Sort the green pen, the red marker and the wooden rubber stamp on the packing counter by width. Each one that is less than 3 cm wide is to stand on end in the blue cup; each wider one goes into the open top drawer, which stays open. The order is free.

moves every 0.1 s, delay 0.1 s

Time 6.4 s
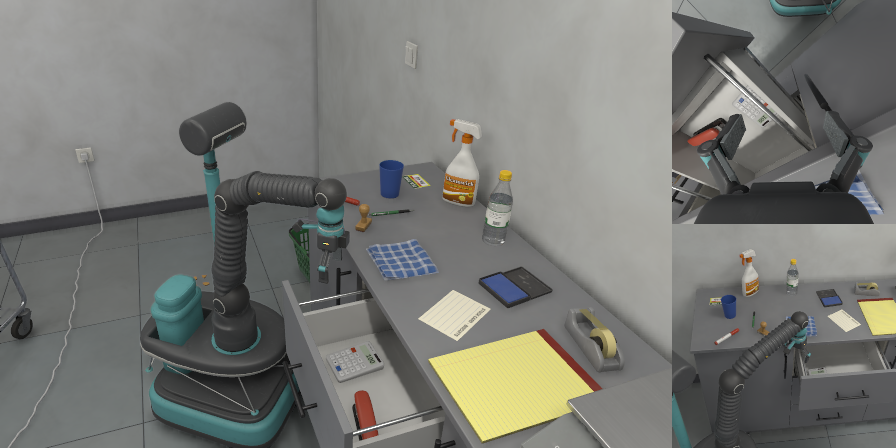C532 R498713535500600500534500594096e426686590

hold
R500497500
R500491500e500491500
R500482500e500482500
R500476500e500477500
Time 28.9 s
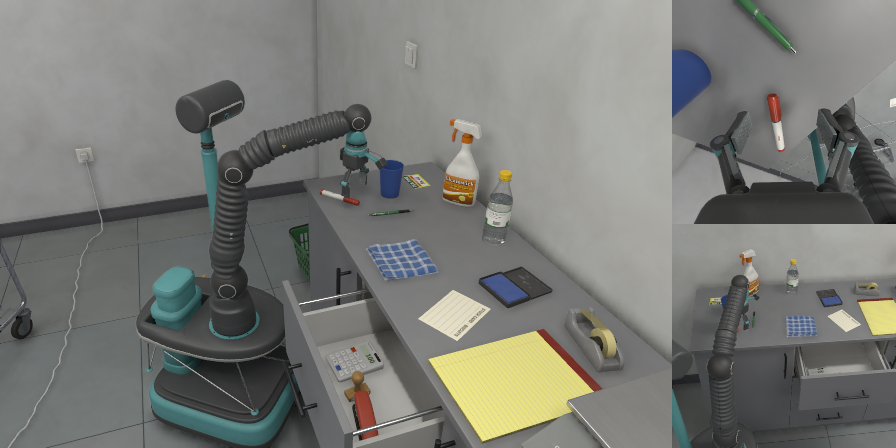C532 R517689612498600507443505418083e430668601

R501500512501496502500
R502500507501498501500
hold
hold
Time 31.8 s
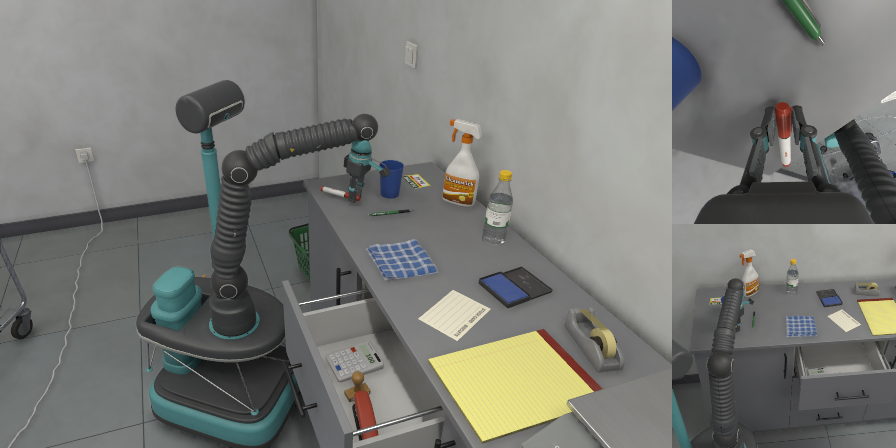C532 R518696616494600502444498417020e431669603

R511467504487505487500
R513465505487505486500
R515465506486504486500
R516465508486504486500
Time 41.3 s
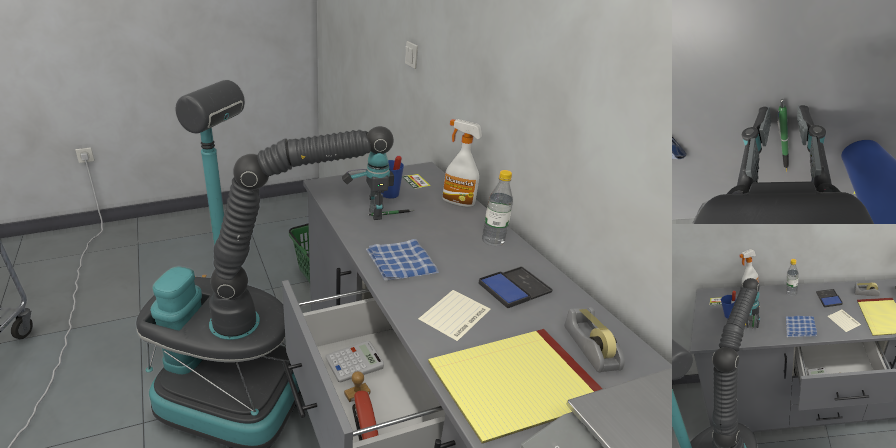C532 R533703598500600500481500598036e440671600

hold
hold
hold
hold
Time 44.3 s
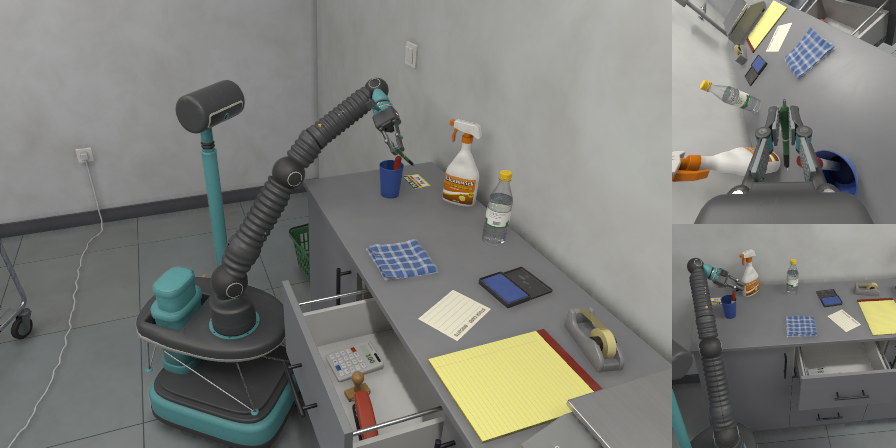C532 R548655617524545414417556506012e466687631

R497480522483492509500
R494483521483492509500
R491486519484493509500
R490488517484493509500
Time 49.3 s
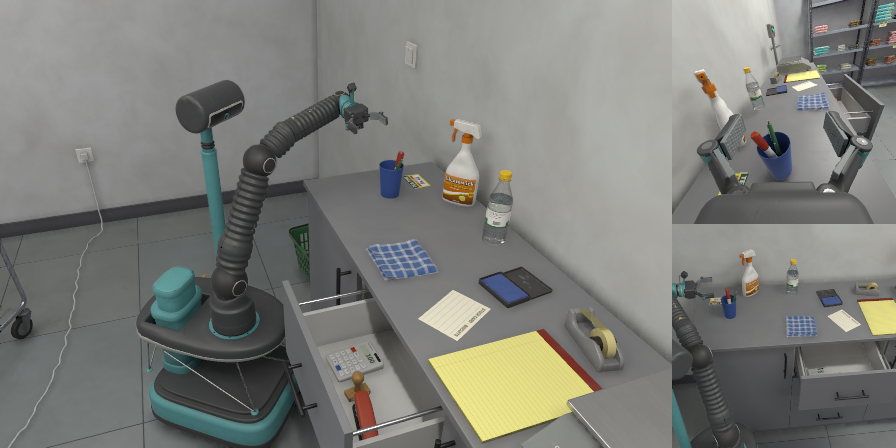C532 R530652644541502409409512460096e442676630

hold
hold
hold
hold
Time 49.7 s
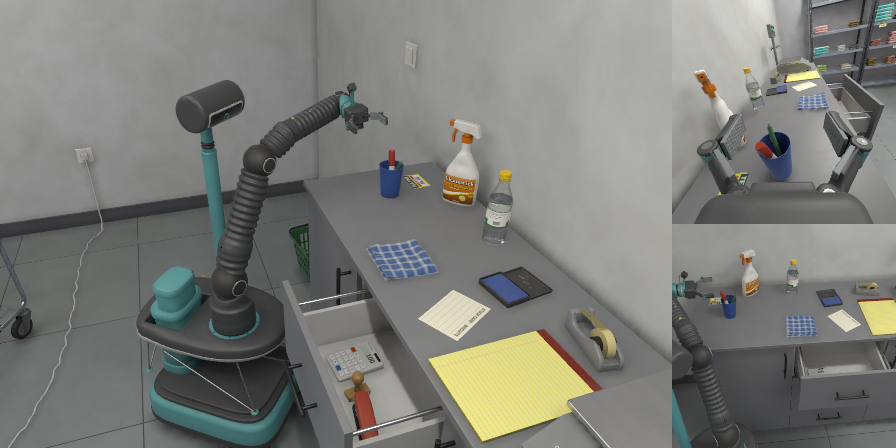C532 R530652644541502409409512460096e442676630

hold
hold
hold
hold
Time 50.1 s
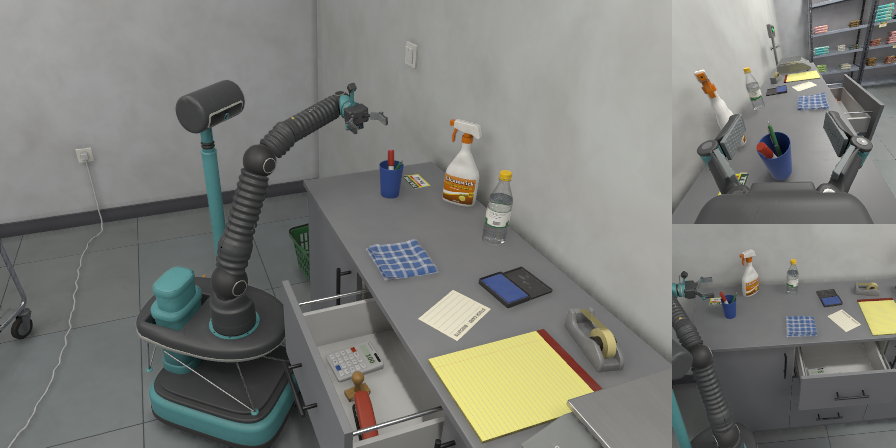C532 R530652644541502409409512460096e442676630

hold
hold
hold
hold
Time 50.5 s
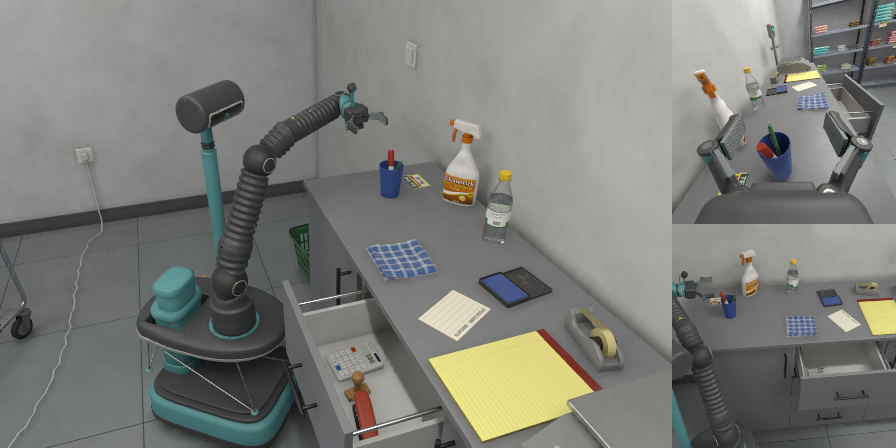C532 R530652644541502409409512460096e442676630

done
